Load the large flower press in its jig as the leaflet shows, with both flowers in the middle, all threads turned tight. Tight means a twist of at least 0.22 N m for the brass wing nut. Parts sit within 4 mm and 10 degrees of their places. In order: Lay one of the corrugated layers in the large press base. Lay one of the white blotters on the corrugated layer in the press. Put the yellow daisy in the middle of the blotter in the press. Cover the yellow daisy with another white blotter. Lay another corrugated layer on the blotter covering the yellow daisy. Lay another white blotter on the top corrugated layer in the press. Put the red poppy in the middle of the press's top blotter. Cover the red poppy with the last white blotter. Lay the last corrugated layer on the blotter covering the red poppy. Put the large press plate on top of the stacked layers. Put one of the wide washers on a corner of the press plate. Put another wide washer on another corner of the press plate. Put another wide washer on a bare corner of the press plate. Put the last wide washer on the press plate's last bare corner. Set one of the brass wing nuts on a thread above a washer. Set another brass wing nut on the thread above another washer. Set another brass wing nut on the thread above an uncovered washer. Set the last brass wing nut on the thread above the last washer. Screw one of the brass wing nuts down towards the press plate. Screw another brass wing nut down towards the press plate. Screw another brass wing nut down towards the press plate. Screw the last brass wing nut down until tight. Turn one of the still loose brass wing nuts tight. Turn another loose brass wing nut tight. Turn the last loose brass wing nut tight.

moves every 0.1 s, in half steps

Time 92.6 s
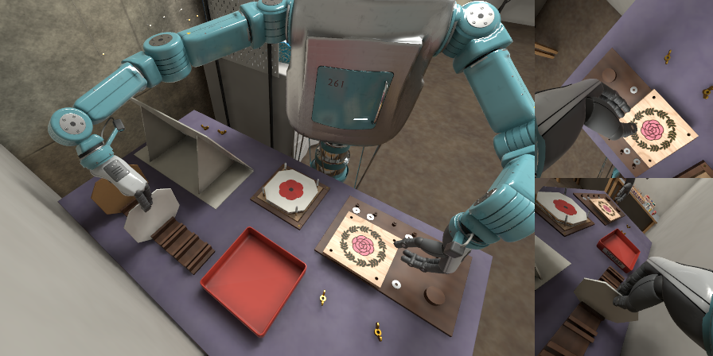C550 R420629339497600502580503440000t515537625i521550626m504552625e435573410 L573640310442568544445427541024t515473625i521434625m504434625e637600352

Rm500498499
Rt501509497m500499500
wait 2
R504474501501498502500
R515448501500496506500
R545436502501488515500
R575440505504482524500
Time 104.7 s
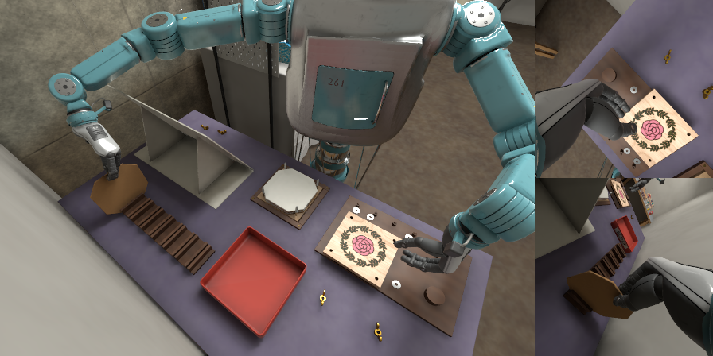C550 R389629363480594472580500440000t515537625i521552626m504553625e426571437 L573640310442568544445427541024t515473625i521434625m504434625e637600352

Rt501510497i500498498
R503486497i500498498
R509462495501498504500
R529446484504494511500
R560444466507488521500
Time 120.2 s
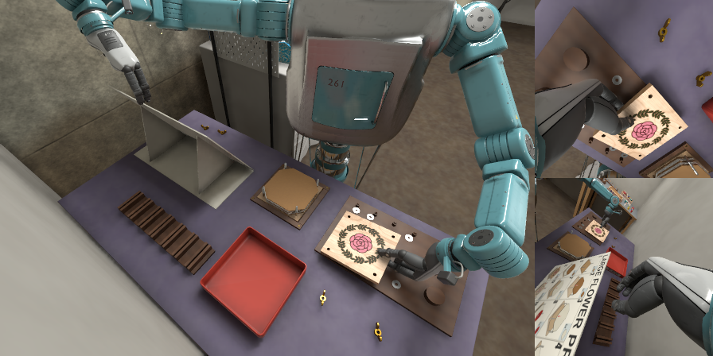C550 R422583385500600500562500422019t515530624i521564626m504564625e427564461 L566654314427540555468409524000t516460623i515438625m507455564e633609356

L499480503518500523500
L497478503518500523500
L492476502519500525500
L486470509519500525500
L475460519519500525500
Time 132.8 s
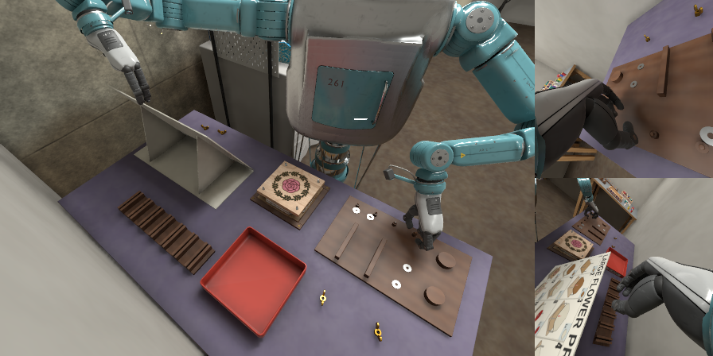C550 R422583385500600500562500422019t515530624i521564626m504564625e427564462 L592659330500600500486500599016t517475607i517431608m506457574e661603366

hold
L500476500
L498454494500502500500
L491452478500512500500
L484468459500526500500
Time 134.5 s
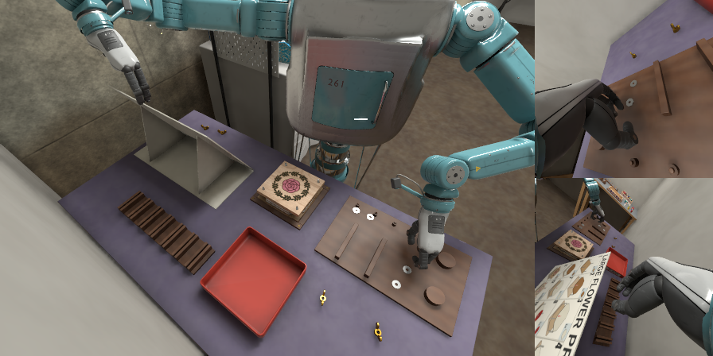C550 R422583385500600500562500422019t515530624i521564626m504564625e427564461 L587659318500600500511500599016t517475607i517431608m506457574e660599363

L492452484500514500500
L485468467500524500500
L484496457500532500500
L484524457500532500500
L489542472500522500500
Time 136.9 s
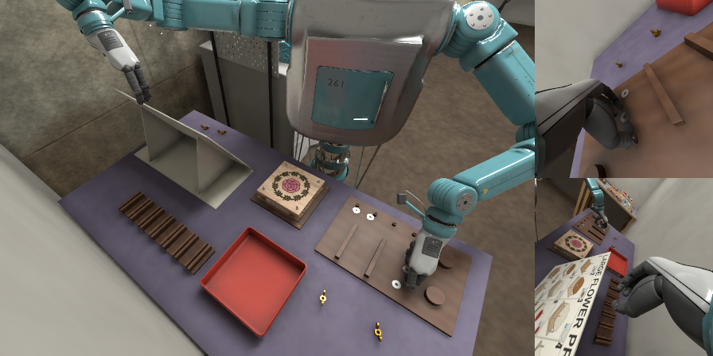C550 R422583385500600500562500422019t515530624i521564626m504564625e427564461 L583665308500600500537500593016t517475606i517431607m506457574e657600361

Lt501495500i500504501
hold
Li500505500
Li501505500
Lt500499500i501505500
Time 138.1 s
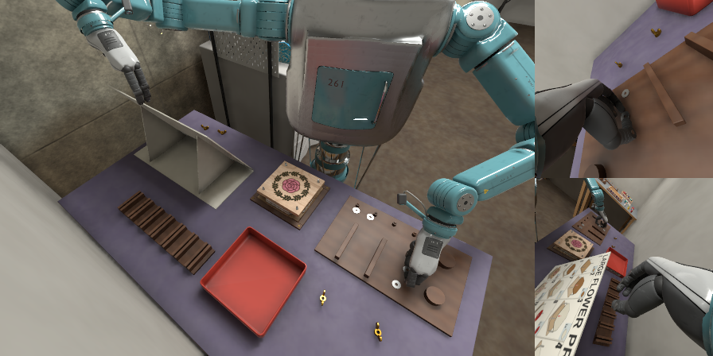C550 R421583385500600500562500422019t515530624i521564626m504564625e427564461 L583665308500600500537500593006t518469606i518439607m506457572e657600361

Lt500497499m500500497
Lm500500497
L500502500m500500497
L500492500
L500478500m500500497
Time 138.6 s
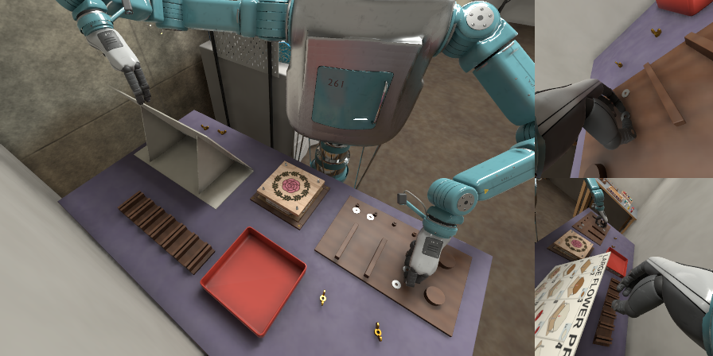C550 R422583385500600500562500422019t515530624i521564626m504564625e427564461 L583665308500600500537500593006t518469607i518439608m506457567e657600361

L500452500
L493436504500502500500
L466438519500512500500m500499499
L440448536500520500500
L419466550500526500500e465496476
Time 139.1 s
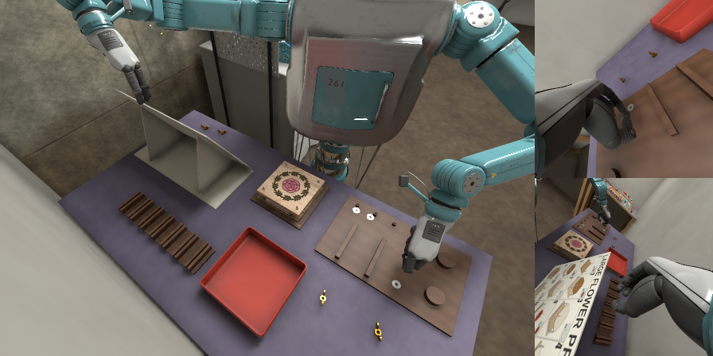C550 R422583385500600500562500422019t515530624i521564626m504564625e427564461 L576651312500600500544500590006t518469607i518440608m506456565e656596358

L409480555500530500500
L405486556500532500500
L407488556502532499500
L407486556503532501500
L407486558501532502500e434502478
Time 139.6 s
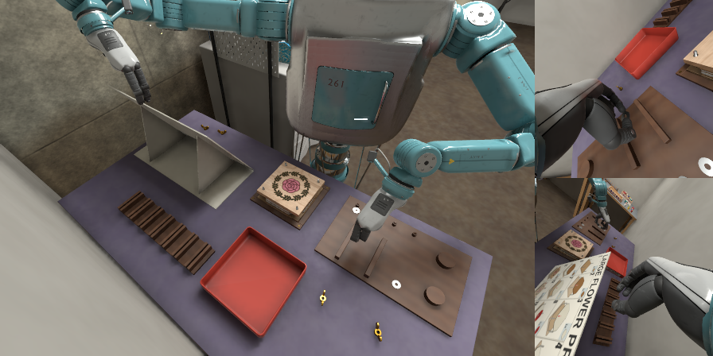C550 R422583385499600500562500422019t515530624i521564626m504564625e427564461 L551646327500600500568500573006t518469607i518440608m506456565e641598352

L407488558500532500500e428498479
L407488556500532500500e423500483
L407488556500532500500e420500488
L409490555501532502500e420498493
L414500553501528502500
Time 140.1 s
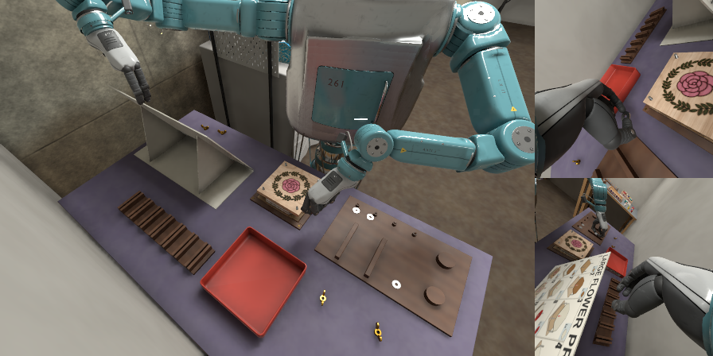C550 R422583385499600500562500422019t515530624i521564626m504564625e427564461 L526643342500600500587500550006t518469607i518440608m506456565e620597348

L426516545500524500500
L456534527500516500500
L484544509
L501532502
hold
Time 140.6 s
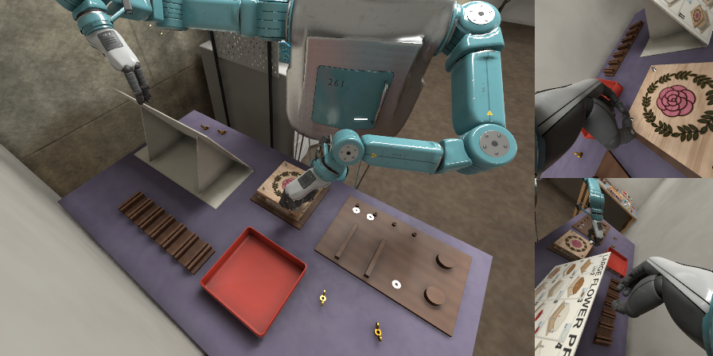C550 R422583385499600500562500422019t515530624i521564626m504564625e427564461 L516651349500600500592500539006t518469607i518440608m506456565e611601350

hold
hold
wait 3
L497506499
L497510497
L497514499
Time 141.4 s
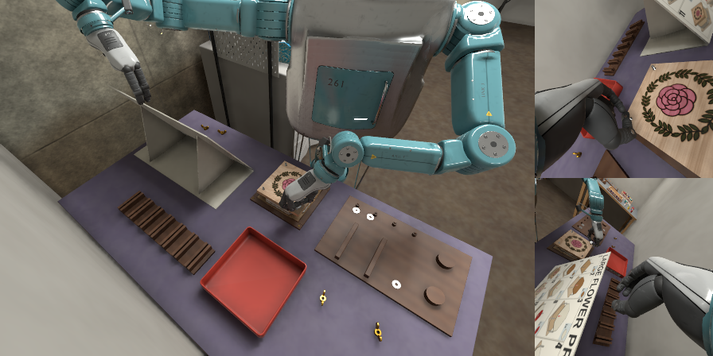C550 R422583385500600500562500422019t515530624i521564626m504564625e427564462 L516652348500600500592500539006t518469607i518440608m506456565e611602350

L498514501
L500514500
L500512500
hold
L500502500
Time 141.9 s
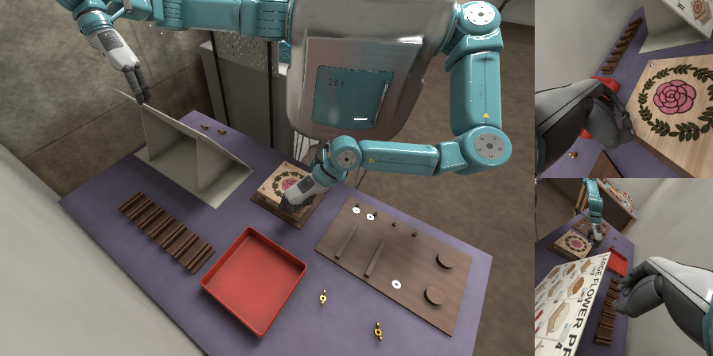C550 R422583385500600500562500422019t515530624i521564626m504564625e427564462 L515655348500600500592500539006t518469607i518440608m506456565e611603351

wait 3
Lt500498499i500502499
Lt501500500i500501500
Lt500501500i500499500
Lt500502500i500498500
Lt500503500i500497500
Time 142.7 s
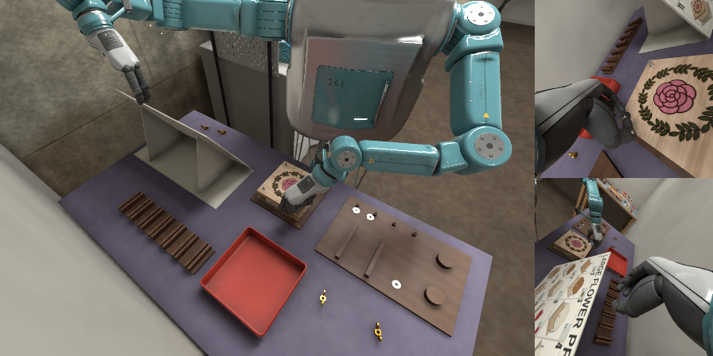C550 R422583385500600500562500422019t515530624i521564626m504564625e427564462 L516655348500600500592500539007t518470607i518439608m506456565e611603351

Lt499507500i499492500m500501504
Lt499505500m500500506
Lm500501507
Lm500500505
Lm500500503
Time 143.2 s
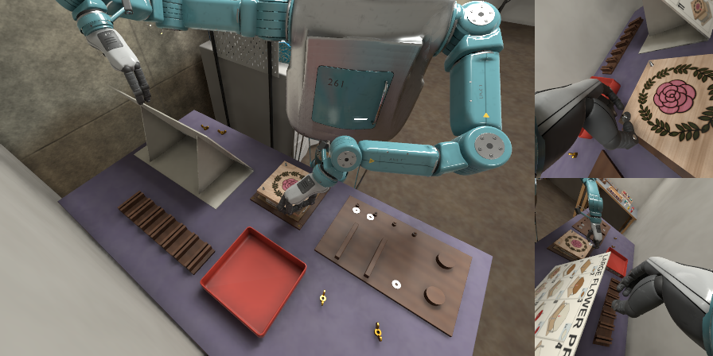C550 R422583385500600500562500422019t515530624i521564626m504564625e427564462 L516655348500600500592500539017t517475607i517431608m506457571e611603351

L500488500m500500502
L500468500
L508448499500504500500
L523438499500510500500e522460478
L546452500500518500500
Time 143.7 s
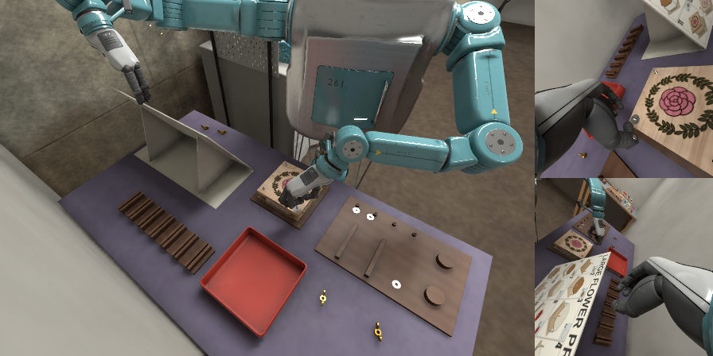C550 R421583385500600500562500422019t515530624i521564626m504564625e427564462 L518645348500600500593500536017t517476607i517431608m506457574e613598348

L571486498500530500500
L587512497500536500500
L591518495502538499500
L591518495502540499500
L591518495500540500500
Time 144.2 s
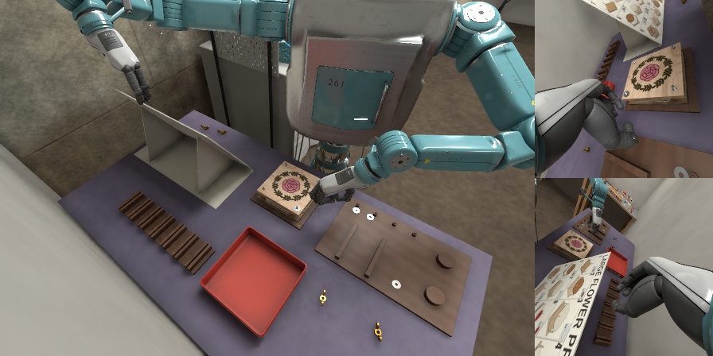C550 R422583385500600500562500422019t515530624i521564626m504564625e427564461 L540646347500600500600500505017t517476607i517431608m506457574e636593348

L591520495500538500500
L590520498500538500500
L589522496499538498500
L587528497501538497500
L568538497502530499500
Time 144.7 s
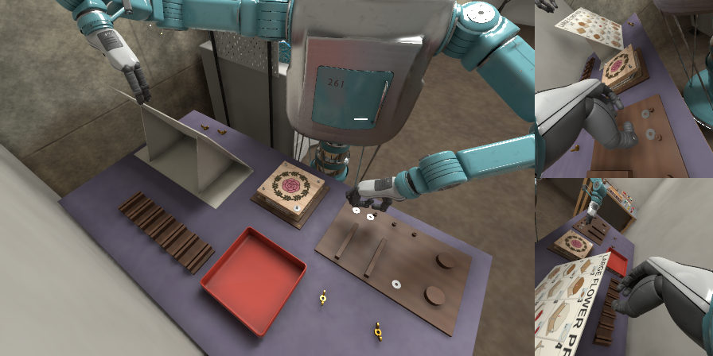C550 R422583385500600500562500422019t515530624i521564626m504564625e427564462 L562651346500600500596500474017t517476607i517431608m506457574e654590355

L537548498500516500500
L512542498499506498500
L500522500
L500506500
hold
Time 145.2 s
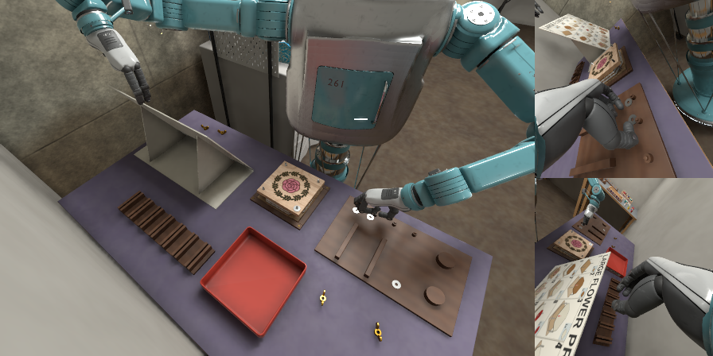C550 R421583385500600500562500422019t515530624i521564626m504564625e427564461 L569660346500600500593500463017t517476607i517431608m506457574e655593357

hold
hold
L500514500e497500499
L502528499e496506499
L502528499
L500522500
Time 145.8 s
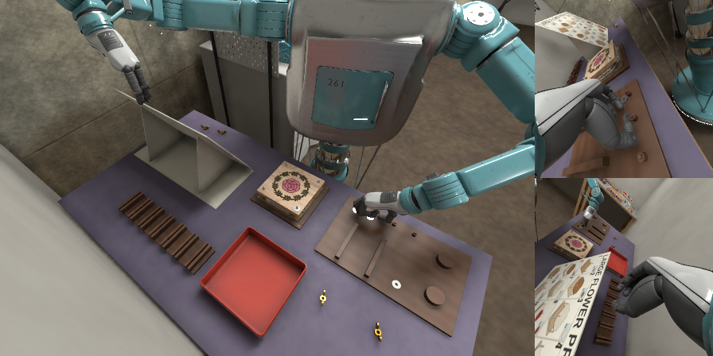C550 R422583385500600500562500422019t515530624i521564626m504564625e427564461 L569664346500600500593500463017t517476607i517431608m506457574e654594357

L498512501
hold
Lt500500499
hold
Li499499500
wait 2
Lt500496501i500504501
hold
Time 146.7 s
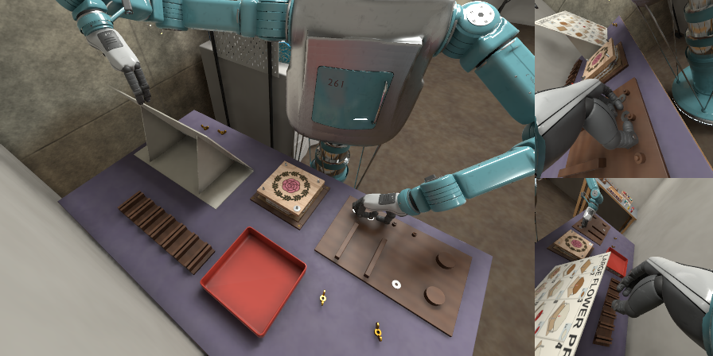C550 R421583385500600500562500422019t515530624i521564626m504564625e427564461 L569665346500600500593500463014t517474607i517433607m506457574e654595357

Lt501496500i501504500
L502502499i501505500
Lt500498499
Lt500498500i500504501
Lt500497500i500504500
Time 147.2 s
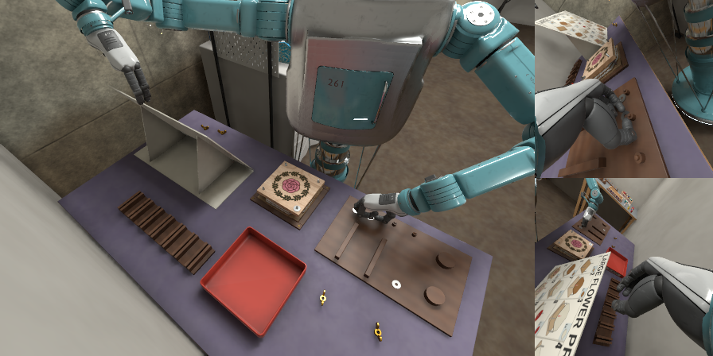C550 R421583385500600500562500422019t515530624i521564626m504564625e427564461 L569665346500600500593500463007t517470606i518439608m506457574e654595357

Lt500497500i500505500
Li500502500
Lt500499499i500502499
Lt501497498i501503498m500500497
hold
Lt501496498i501505498m500500497
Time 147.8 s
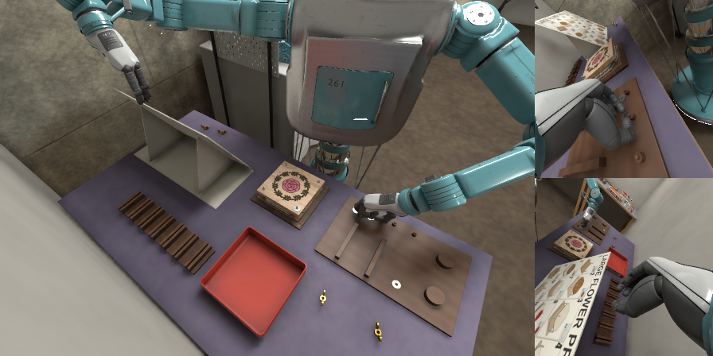C550 R422583385500600500562500422019t515530624i521564626m504564625e427564461 L569665346500600500593500463006t517469607i518439608m506457572e654595357

Lm500500497
hold
Lm500500497
hold
L501496502m500500497
L501484502
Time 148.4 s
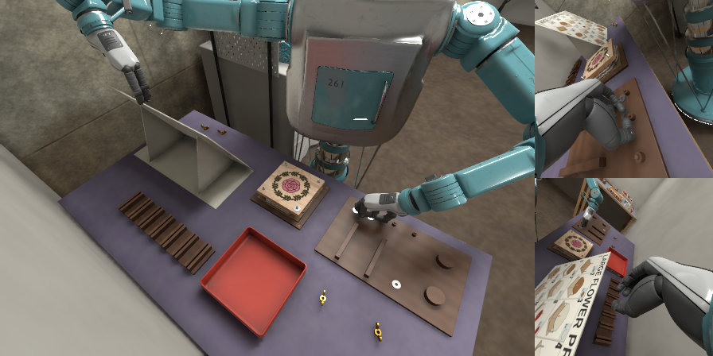C550 R422583385500600500562500422019t515530624i521564626m504564625e427564461 L569665346500600500593500463005t517469607i518440608m507457566e654595357

L498462501
L498440501m500499498
L481432513501504502500
L454438534500510500500
L429452553500516500500e447488467
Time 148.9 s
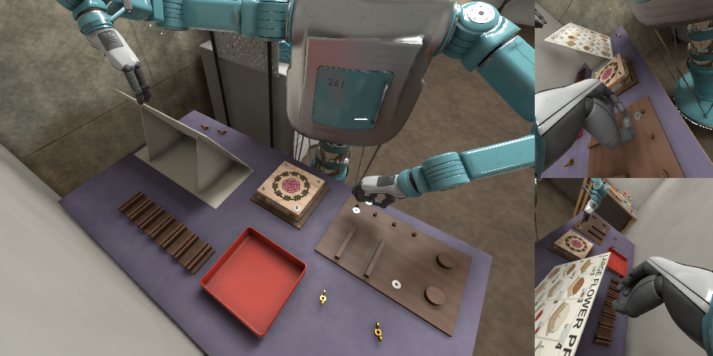C550 R422583385499600500562500422019t515530624i521564626m504564625e427564461 L563649351500600500591500459006t518468607i518440608m507456564e654590354

L415466562500518500500
L412474565500520500500
L410478565500520500500
L414486564501518502500
L421498560501516502500
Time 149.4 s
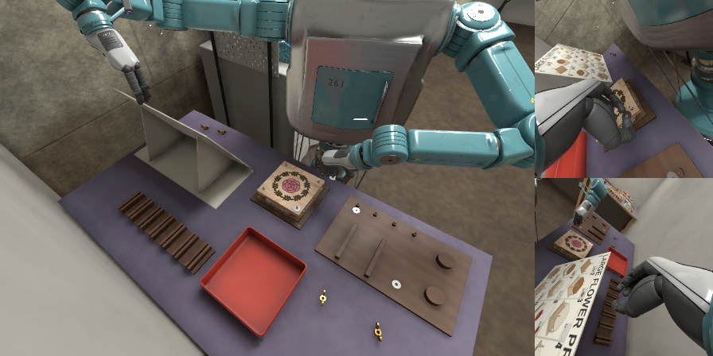C550 R421583385499600500562500422019t515530624i521564626m504564625e427564461 L539644368500600500582500443006t518468607i518440608m507456564e631591346

L441518545500512500500e429512496
L470538523500506500500
L491538505
L502522499
L502506499t499498499i500504499m500500501
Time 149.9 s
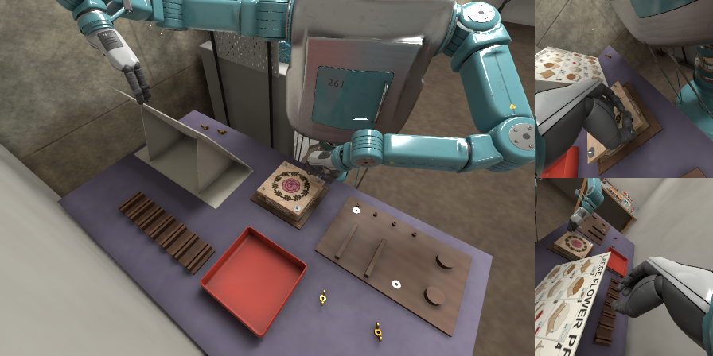C550 R422583385499600500562500422019t515530624i521564626m504564625e427564461 L533651373500600500580500440006t518468607i518440608m507456564e621595347

Li500503499m500500502
Lm500500503
hold
hold
hold
L497504499
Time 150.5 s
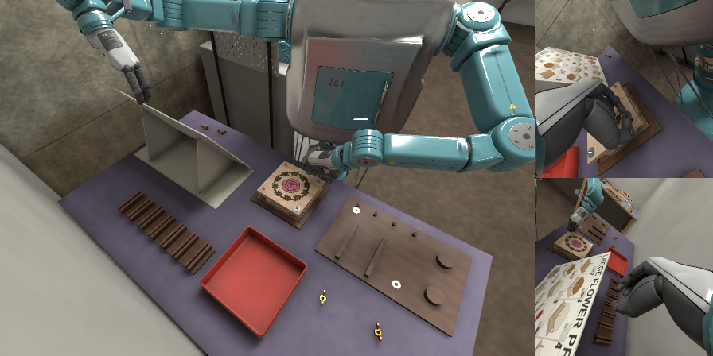C550 R422583385500600500562500422019t515530624i521564626m504564625e427564461 L533651373500600500580500440006t517468607i518440609m506456567e621595347

L497510497
L497514497
L499514498
L500512500
L500512500
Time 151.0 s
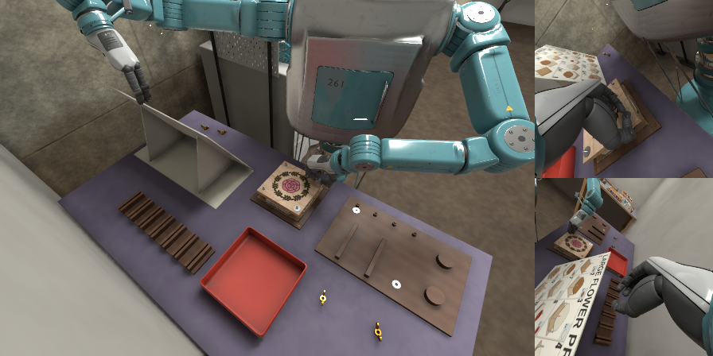C550 R422583385500600500562500422019t515530624i521564626m504564625e427564461 L533654372500600500580500440006t517468607i518440609m506456567e621597347

hold
hold
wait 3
Lt500499499i500502499
Lt501500500i500501500
Lt500501500i500499500
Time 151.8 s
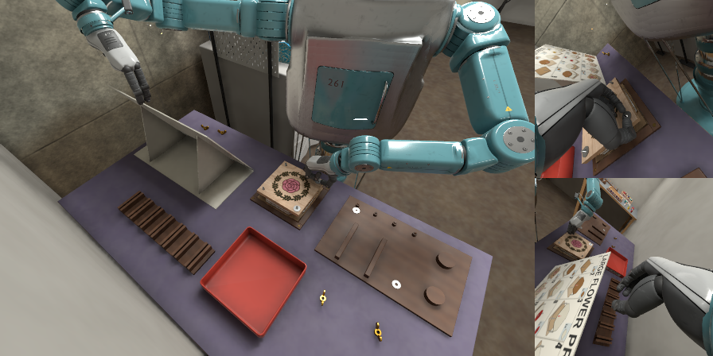C550 R422583385500600500562500422019t515530624i521564626m504564625e427564461 L533655372500600500580500440006t518468607i518440609m506456567e621597348

Lt500502500i500498500
Lt499503500i499496500
Lt499507501i499492500m500501503
Lt499505500i499493499m500501505
Lm500500505
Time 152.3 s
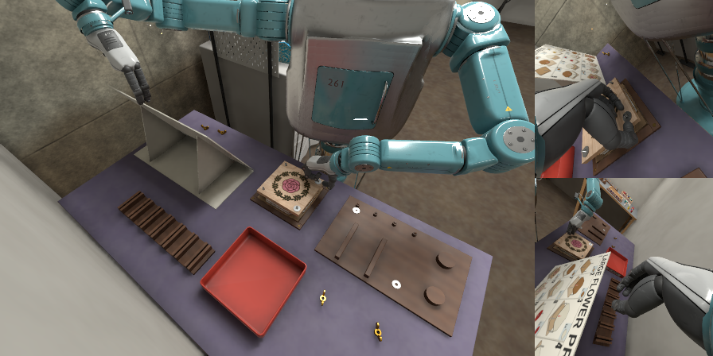C550 R422583385500600500562500422019t515530624i521564626m504564625e427564461 L533655372500600500580500440016t517475607i517432608m506457571e621597348

Lm500500504
hold
L500490500
L500470500
L505452496500502500500
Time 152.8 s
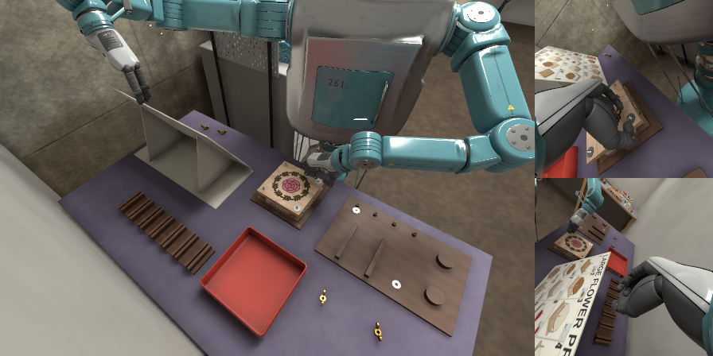C550 R422583385500600500562500422019t515530624i521564626m504564625e427564461 L533652372500600500580500440017t517475607i517431608m506457574e621596347

L513438489500504500500
L534454476500508500500
L558494458500516500500
L574524444500520500500
L581532440502522499500e556500511
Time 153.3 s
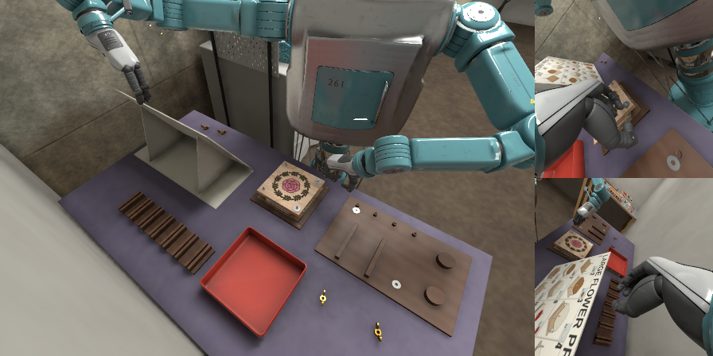C550 R422583385500600500562500422019t515530624i521564626m504564625e427564461 L547646362499600500572500430017t517475607i517431608m506457574e631592347

L578536443500522500500e545500510
L569542448499520498500e535506512
L551548462499514498500e520514510
L527550481500508500500e505518509
L509540495
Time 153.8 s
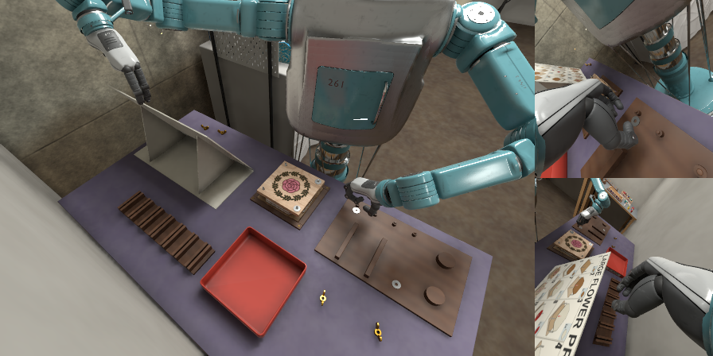C550 R422583385500600500562500422019t515530624i521564626m504564625e427564461 L560657352499600501562501422017t517475607i517431608m506457574e639594349

L500520500
hold
hold
hold
hold
L499514498
